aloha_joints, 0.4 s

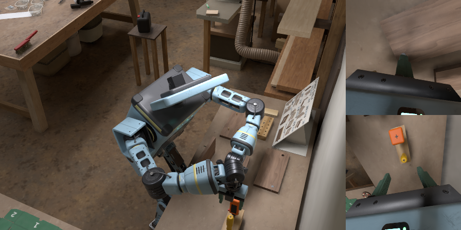R joints 133 33 -86 73 98 -105 116, 593 -237 1086, 0 0 -100, 97 26 0, 72. L joints 117 11 -106 94 88 -74 67, 463 -2 825, 0 0 -100, 29 96 0, 0. Torso joints 397. Base. Camera 959 -948 2312, -50 54 -68, 77 64 -5
[2.045, 0.194, -1.847, 1.645, 1.538, -1.296, 1.163, 0.00, 2.313, 0.577, -1.494, 1.268, 1.715, -1.841, 2.031, 0.65, 0.397, 0.000, 0.000, 0.000]

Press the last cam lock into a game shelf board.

[2.088, 0.203, -1.819, 1.669, 1.576, -1.328, 1.166, 0.00, 2.353, 0.568, -1.524, 1.247, 1.745, -1.846, 2.022, 0.65, 0.396, 0.000, 0.000, 0.000]
